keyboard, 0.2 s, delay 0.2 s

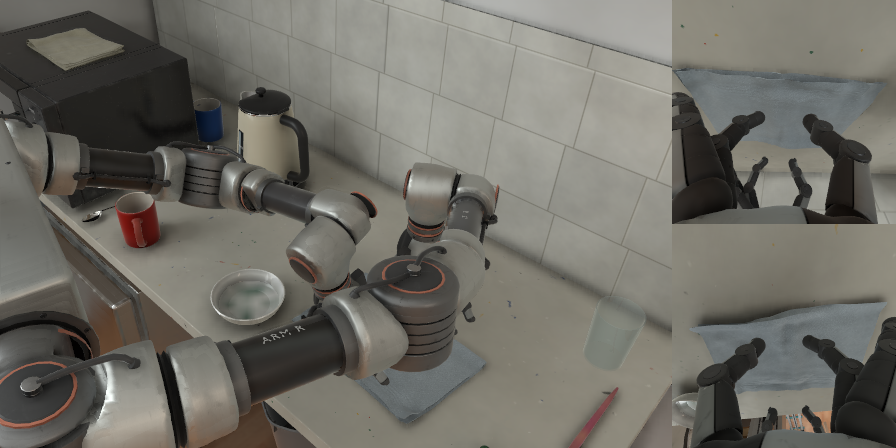R 155 786 802, 0 100 0, 65 0 -76, 43, tips 0 -31 145, 23 102 129, 0 30 147, -23 102 129. L 38 785 704, 23 95 20, -65 0 76, 44, tips 0 32 145, 23 -100 132, 0 -30 146, -23 -103 129. Base. Camera 857, 1 61 79, 100 -1 0

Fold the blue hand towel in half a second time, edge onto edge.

R> f7 s1 L> f7
